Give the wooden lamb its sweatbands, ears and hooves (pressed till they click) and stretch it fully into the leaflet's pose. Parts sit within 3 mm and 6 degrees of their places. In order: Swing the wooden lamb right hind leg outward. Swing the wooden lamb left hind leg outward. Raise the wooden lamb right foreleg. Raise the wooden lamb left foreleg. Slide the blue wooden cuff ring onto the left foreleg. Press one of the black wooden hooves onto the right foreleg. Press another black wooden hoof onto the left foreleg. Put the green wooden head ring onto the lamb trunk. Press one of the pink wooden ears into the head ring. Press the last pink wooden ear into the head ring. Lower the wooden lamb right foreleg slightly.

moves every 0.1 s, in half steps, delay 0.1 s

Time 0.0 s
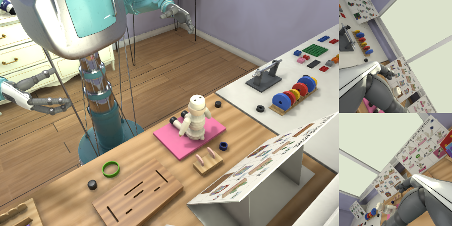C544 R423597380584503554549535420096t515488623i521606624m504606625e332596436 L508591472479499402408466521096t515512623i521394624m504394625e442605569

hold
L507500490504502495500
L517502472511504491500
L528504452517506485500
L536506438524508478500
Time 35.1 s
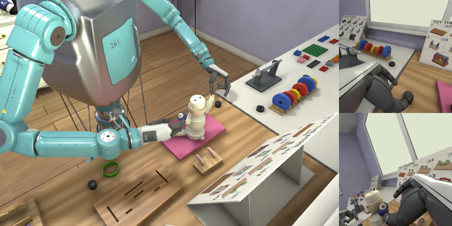C544 R504637384552535578585471456028t515517624i515576625m506543574e388618355 L556670458490568427401500513023t515480624i515427625m506457574e499614553

L495530471t500491499i501508499m500500497
L496528473t500501500i500499500m500500501
L497522478i500497500
L498512487
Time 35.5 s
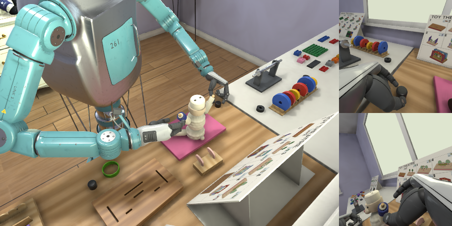C544 R504637384552535578585471456028t515517624i515576625m506543574e388617354 L555675453490568427401500513018t515476624i515429625m506457573e498619549

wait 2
Lt500497500i500502500
Lt500495500i500507500
Lt500495500i500510500
Lt500496500i500506500
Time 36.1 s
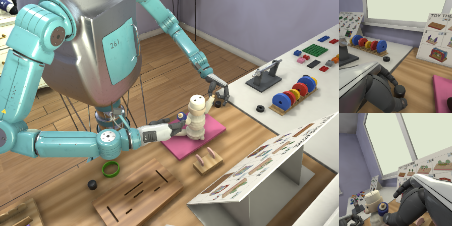C544 R504637384552535578585471456028t515517624i515576625m506543574e388618355 L555676451490568427401500513018t515477624i515430625m506457575e497620547

Lt500496500i500504500
Lt500498500
Lt500492498i501508498m500500498
Lt501487496i502514496m500500497
Lt501485496i502514496m500500497
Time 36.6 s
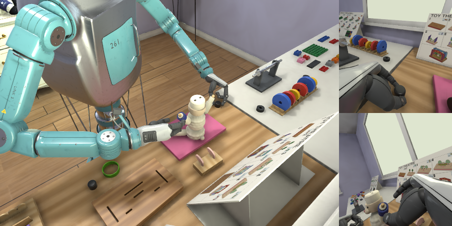C544 R504637384552535578585471456028t515517624i515576625m506543574e388618355 L555676452490568427401500513013t515474624i516435625m506457573e497620547

Lt501485496i502515495m500500497
Lm500500497
Lm500500497
Lm500500497
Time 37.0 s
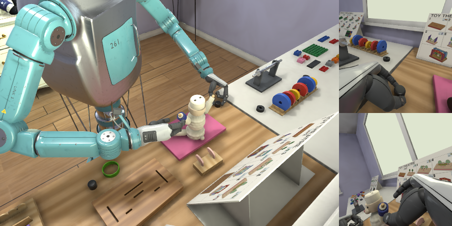C544 R504637384552535578585471456028t515517624i515576625m506543574e388618355 L555676452490568427401500513012t515473624i515435625m506457569e497620547

L500496500
L500478500i502514496m500500497
L501458498
L497442489498492508500m500500497
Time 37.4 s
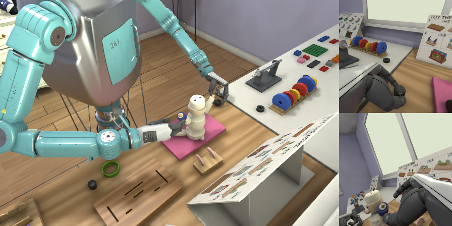C544 R504637384552535578585471456028t515517624i515576625m506543574e388618355 L555671451491568427401500513013t515473624i515435625m506457566e498619549

L493430477493486517500
L489424469491480522500e506500494
L489424463490478526500m500499498
L487424460489476528500
